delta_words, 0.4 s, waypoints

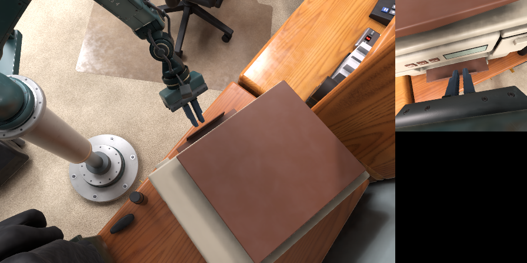R 28 707 258, 39 75 -54, -80 0 -60, 10. Camera 845, 4 95 30, 100 -4 0

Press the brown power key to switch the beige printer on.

R right 78 down 1 away 57 tipnear 1 tipright 1 close 8
